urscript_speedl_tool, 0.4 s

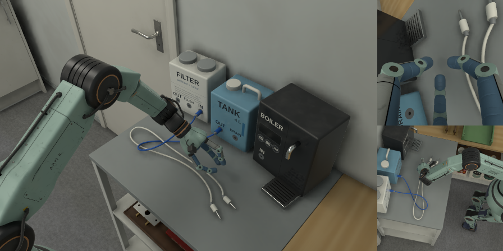R 56 861 733, 67 65 -35, -63 75 19, 26, tips 0 -21 147, 18 10 146, -18 10 147. Camera 943, -3 68 73, 100 4 0

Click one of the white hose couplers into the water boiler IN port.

speedl(in_tool([0.073, 0.004, 0.069, -0.22, 0.56, 0.76]), a=5)
rq_move(209)
set_thumb([0.000, 0.000, 0.000])
set_index([0.000, 0.000, 0.000])
set_middle([0.000, 0.000, 0.000])
